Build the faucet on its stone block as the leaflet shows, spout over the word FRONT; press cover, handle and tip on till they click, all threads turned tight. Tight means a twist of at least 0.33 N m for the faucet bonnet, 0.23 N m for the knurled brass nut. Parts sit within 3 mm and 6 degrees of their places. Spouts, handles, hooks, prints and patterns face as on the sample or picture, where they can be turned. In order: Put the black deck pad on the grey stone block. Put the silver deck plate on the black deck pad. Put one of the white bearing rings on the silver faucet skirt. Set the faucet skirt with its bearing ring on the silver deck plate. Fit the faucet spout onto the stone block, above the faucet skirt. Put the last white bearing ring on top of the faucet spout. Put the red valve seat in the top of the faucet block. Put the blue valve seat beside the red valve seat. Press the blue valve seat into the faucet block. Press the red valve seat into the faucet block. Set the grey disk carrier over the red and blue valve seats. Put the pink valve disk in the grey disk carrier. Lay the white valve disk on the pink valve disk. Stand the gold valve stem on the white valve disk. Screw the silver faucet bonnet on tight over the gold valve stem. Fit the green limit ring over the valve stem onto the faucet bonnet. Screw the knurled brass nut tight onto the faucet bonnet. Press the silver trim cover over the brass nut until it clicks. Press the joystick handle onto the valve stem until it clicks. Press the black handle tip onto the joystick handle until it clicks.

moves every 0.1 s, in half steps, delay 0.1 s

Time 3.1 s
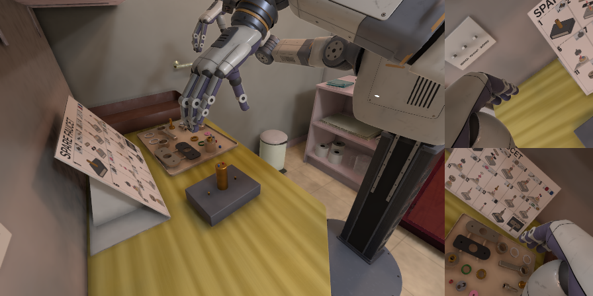C533 R491521453500600500414500449096t515488623i521606624m504606625r487607622l472604602e550534504 L496537337500600500586500551096t515512623i521394624m504394625r487393622l472396602e579518301

hold
B500496500
B500485500
B500470500
B500456500
B500445500
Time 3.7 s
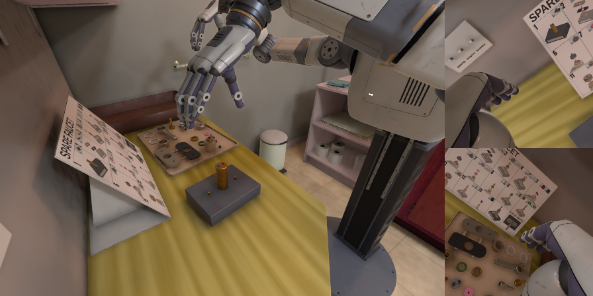C533 R487521459500600501414500449096t515488623i521606624m504606625r487607622l472604602e547534509 L493536342500600501586500551096t515512623i521394624m504394625r487393622l472396602e576518306

B500439500
B500437501
B500440501
B500447500
B500459500
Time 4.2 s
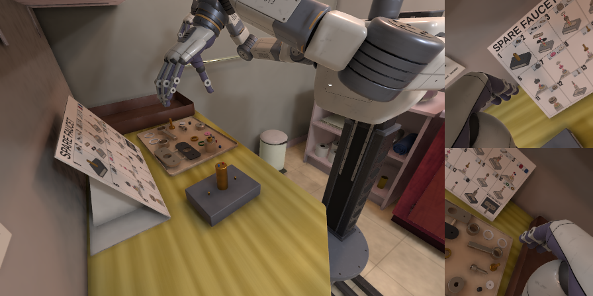C533 R469522490500600500414500449096t515488623i521606624m504606625r487607622l472604602e528534540 L474537373500600500586500551096t515512623i521394624m504394625r487393622l472396602e558518337

B500472500
B500486500
hold
hold
hold
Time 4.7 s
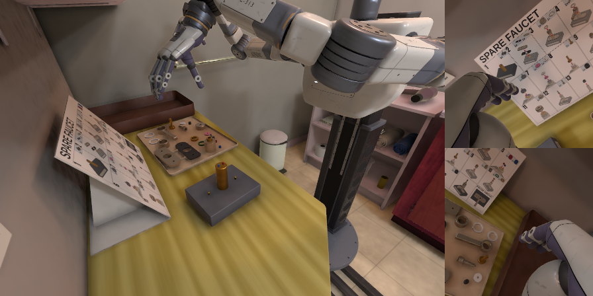C533 R465521496500600500414500449096t515488623i521606624m504606625r487607622l472604602e524534547 L471537380500600500586500551096t515512623i521394624m504394625r487393622l472396602e554518344

hold
hold
hold
hold
hold
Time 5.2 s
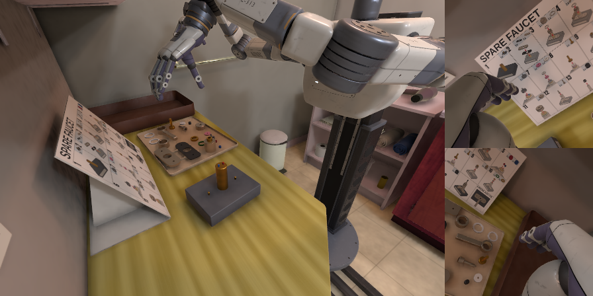C533 R465521496500600500414500449096t515488623i521606624m504606625r487607622l472604602e524534547 L471537379500600500586500551096t515512623i521394624m504394625r487393622l472396602e554518344

hold
Ri501500500r500495501
Rm501500500r500472499l501485506
Ri502500500m502500500r501440477l505454502
Rr502443452l507438477
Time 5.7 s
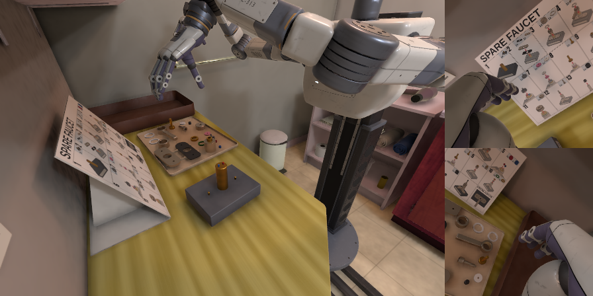C533 R465521496500600500414500449096t515488623i522605624m505606625r485571618l473583609e524534547 L471537379500600500586500551096t515512623i521394624m504394625r487393622l472396602e554518344

Rr505469448l506455454
Rr502494470l504484459
Rr500499493l500499479
Rr500500498l501501494
Rr500500498l501500498
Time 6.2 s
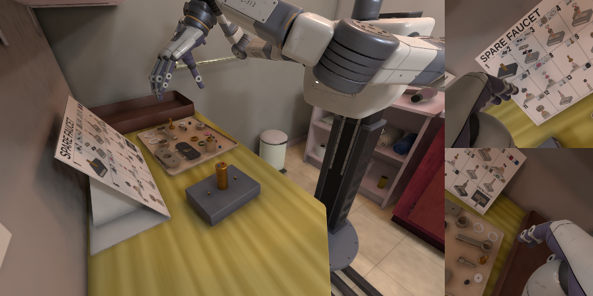C533 R465521496500600500414500449096t515488623i523606624m506606625r490540569l478539561e524534547 L471537379500600500586500551096t515512623i521394624m504394625r487393622l472396602e554518344

R498502498
R496506496
R492512492498502498500
R488520489498504498500
R481526483498504498500e492512494
R477532479498504498500e488514491
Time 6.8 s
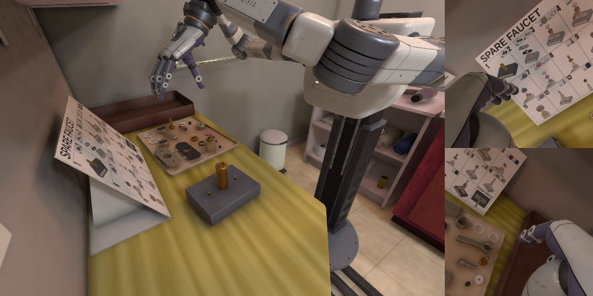C533 R464523494501600499414500450096t515488623i523606624m506606625r490540567l479539560e524534547 L471537379500600500586500551096t515512623i521394624m504394625r487393622l472396602e554518344

R475536473496504498500e492516492
R473544469496506496500e492516492
R472550463498506496500e488520489
R472554457498504496500e483518487
R470554451498504498500e483514487
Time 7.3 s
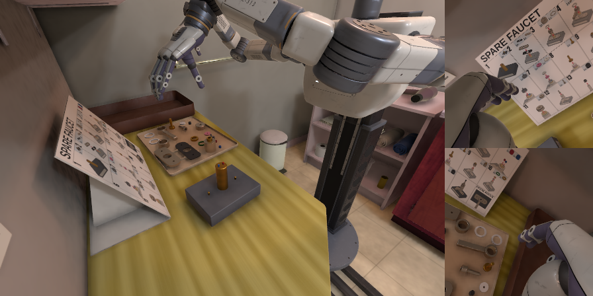C533 R457534487504600497412502453096t515488623i523606624m506606625r490540567l479539560e521539544 L471537379500600500586500551096t515512623i521394624m504394625r487393622l472396602e554517343

R470560445496504498500
R471562439e479516481
R475564433496500498500e477520477
R479564429e477514477
R483568425e477512477
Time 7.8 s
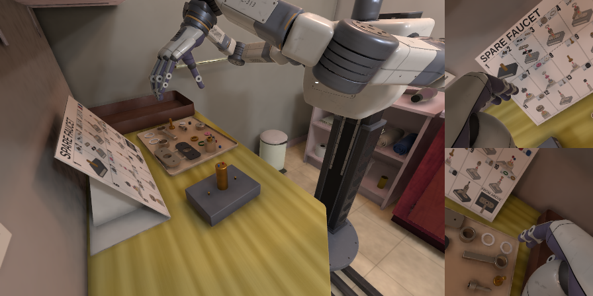C533 R451547475505600495411502455096t515488623i523606624m506606625r490540567l479539560e517542540 L471537379500600500586500551096t515512623i521394624m504394625r487393622l472396602e554518344

R487568422500498500500e477508477
R491566422500496500500e477506477
R497562420500494502500e475504473
R501562422500494502500e475500473
R505558424500494504500e477498475
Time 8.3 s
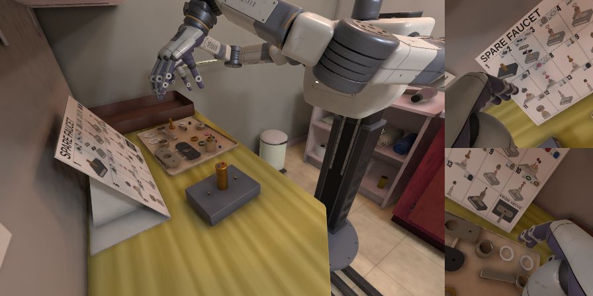C533 R448563456506600495412503453096t515488623i523606624m506606625r490540567l479539560e511544534 L471537379500600500586500551096t515512623i521394624m504394625r487393622l472396602e554518344

R507556428500492504500e477492475
R511554431500490504500e479492477
R513552437502490504500e479494475
R516548445502492504500e481490477
R518544449502492504500e483488481
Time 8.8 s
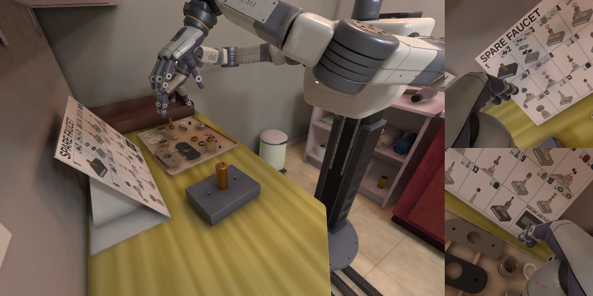C533 R451577438503600496416501446096t515488623i523606624m506606625r490540567l479539560e504543526 L471537379500600500586500551096t515512623i521394624m504394625r487393622l472396602e554517344

R516540457502492504500e483486479
R516538463502492504500e485488481
R515532469502492502500e487490483
R513528475502494502500e489488486
R511522480502494502500e492488490
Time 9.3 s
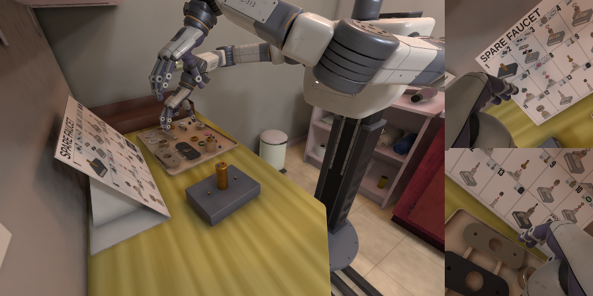C533 R454586429501600498419500442096t515488623i523606624m506606625r490540567l479539560e502540523 L471537379500600500586500551096t515512623i521394624m504394625r487393622l472396602e554518344

R509518486502496502500e494492492
R506514490e496492496
R504510494500498500500e498496498
hold
hold
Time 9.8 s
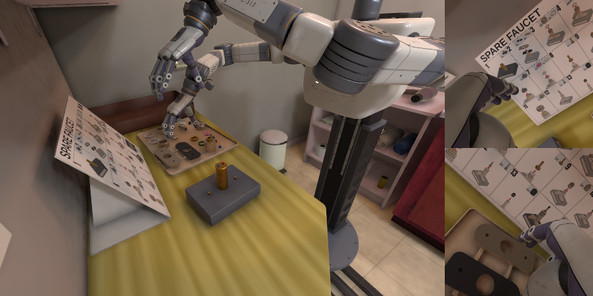C533 R456590426500600500421499439096t515488623i523606624m506606625r490540567l479539560e500538521 L471537379500600500586500551096t515512623i521394624m504394625r487393622l472396602e554518344

hold
R500502500500484500500t500506501i500491501m500493500 L523504481498510502500
R502504500500468500500t500512501i500485501m500488500 L546508462498522504500
R502506498502456500500t500513501i501487500m500488500 L573512437498532508500
R502504496502456500500t500513500i501489500m500488500 L587512424498538508500
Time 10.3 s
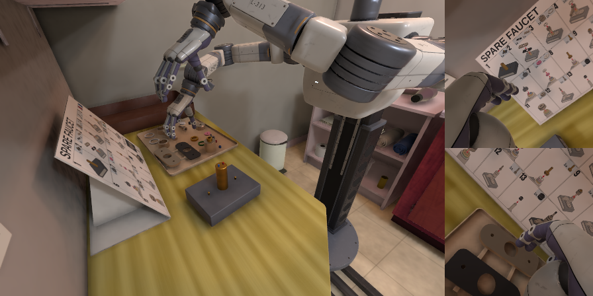C533 R456591426500600499430500429083t515497624i523593625m506597625r490540567l479539560e500538522 L476537375498600499590502544096t515512623i521394624m504394625r487393622l472396602e557520337

R502506496500456500500t500506500i500495500m500489500 L597514418496542508500e601544378
R502506500500456500500t500506500i500496500m500495500 L597516418496544508500e610544389
R502508500500456500500t500502500i500499500m501500500r500500499 L595514420498544510500e622546399
R502506500500456500500t500509500i500496500m500498500r500500498l500500499 L595514420500544510500e628550413
R502508498500454500500t500501500i500499500m500499500r500500499 L597514418500544510500e637548424
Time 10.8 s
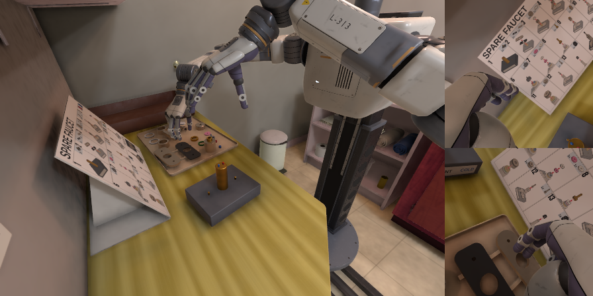C533 R457592425500600500459500409064t515507624i524585625m506587625r490540566l479539560e501538522 L498541356489599499599511511096t515512623i521394624m504394625r487393622l472396602e580530311

R502506498500454500500t500507500i500496500m500495500 L597516418500544508500e642544438
R502506498500454500500t500498500i500501500m500499500r500500501 L595514418500542508500e644534452
R502506500500456500500l500500501 L595516418502542508500
R502506498500456500500 L593514418504542510500
R500508498500456500500 L593516416504544510500
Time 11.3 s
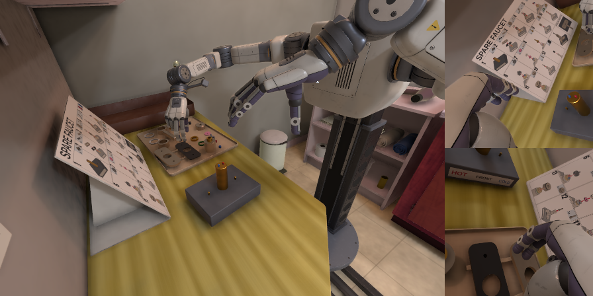C533 R457593425500600500495500400059t515510624i524584625m506584625r490540566l479539560e499540518 L520544337482598504595519476096t515512623i521394624m504394625r487393622l472396602e613540297

R500506498500456500500 L593514416504544510500
R500506500500456500500 L593516416504544508500
R502506500502456500500 L593514418504544508500
R502508498502456500500 L591514420506542508500
R502508498502456500500 L577514431506536506500
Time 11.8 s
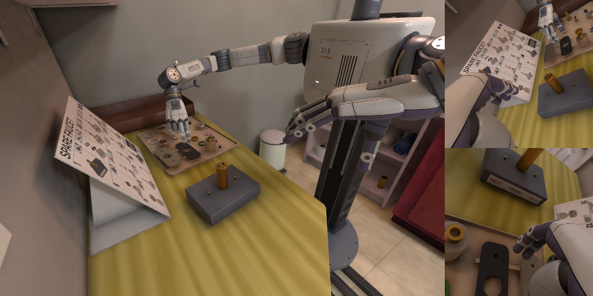C533 R457595425500600500535500406060t515509624i524584625m506584625r490540566l479539560e495544510 L545548316477596517577528443096t515512623i521394624m504394625r487393622l472396602e646542297

R500508498500456500500 L560512445504528504500
R500508498500456500500 L533508471502518502500
R500506500500456500500e484498459
R502506500502456500500 Le496496498
R500506500502456500500 L500500500
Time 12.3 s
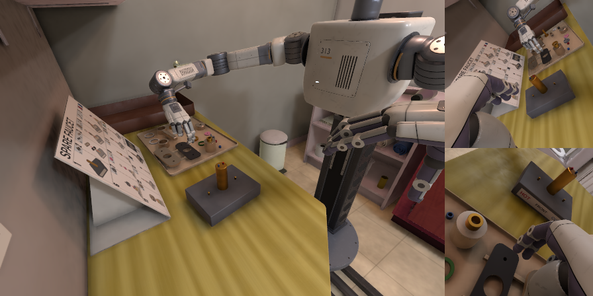C533 R458597424500600500563500422060t515509624i524584625m506584625r490540566l479539560e492545502 L553549309477595522568532434096t515512623i521394624m504394625r487393622l472396602e650542298

R502506498500456500500
R502508498500456500500
R502506498500456500500
R500508498502456500500
R500506500502456500500
